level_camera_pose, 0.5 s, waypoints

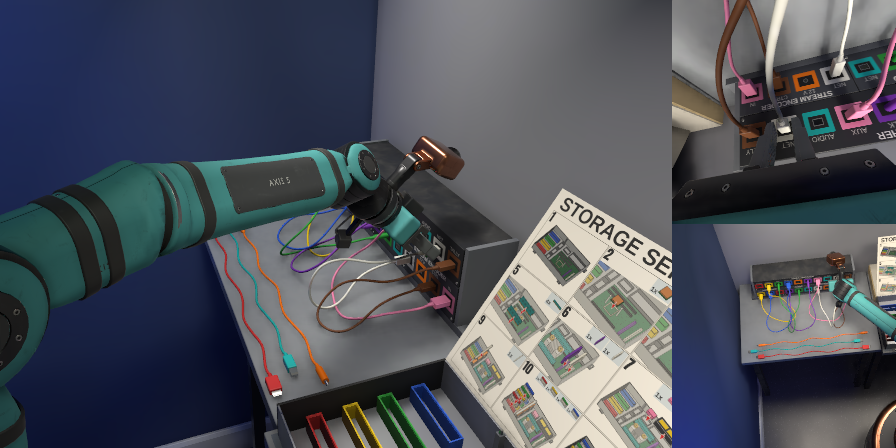R 169 507 842, 66 71 26, -37 0 93, 22. Camera 641, 1 48 88, 100 -2 0
R542627461566571526463500593022

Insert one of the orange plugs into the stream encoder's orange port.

R532619456568571519473500596022
